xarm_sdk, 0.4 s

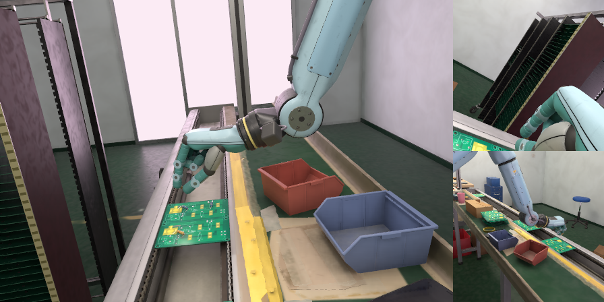R 732 473 74, 39 38 -84, 70 46 54, 0, tips 15 39 125, 16 56 126, 6 44 66, -10 41 59, -21 40 54. Camera 272 809 302, 68 -67 -30, -72 -69 -10
arm.set_servo_cartesian([732.2, 472.6, 74.0, 147.3, -5.0, 126.6])
arm.set_gripper_position(0)
arm.move_thumb(15.1, 38.6, 124.6)
arm.move_index(15.9, 56.2, 126.0)
arm.move_middle(6.4, 43.7, 66.1)
arm.move_ring(-10.2, 41.4, 59.3)
arm.move_little(-21.2, 40.3, 53.6)

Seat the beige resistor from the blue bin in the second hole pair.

arm.set_servo_cartesian([732.1, 472.5, 71.3, 151.2, -14.5, 109.4])
arm.set_gripper_position(3)
arm.move_thumb(15.6, 46.2, 122.1)
arm.move_index(17.3, 49.4, 123.5)
arm.move_middle(6.4, 44.6, 66.1)
arm.move_ring(-9.6, 41.0, 59.8)
arm.move_little(-20.4, 40.1, 53.9)
